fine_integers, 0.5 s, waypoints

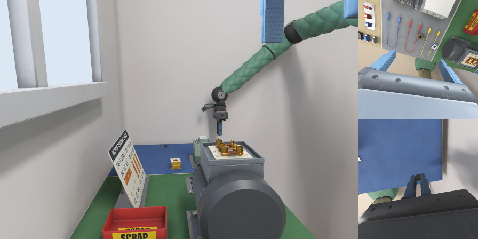R 496 -832 74, 0 0 -100, -4 -100 0, 12. L 734 347 432, 0 0 -100, 0 -100 0, 110. Base. Camera 861 558 389, -10 -98 -16, -99 11 -3
49586,-83192,7422,31384,-586,38,1207,73403,34687,43246,-31406,2,38,11000,0,0,0

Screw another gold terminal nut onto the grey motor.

51119,-76141,16110,30318,8276,-10,0,73423,34731,43229,-31420,-1,18,11000,0,6,2
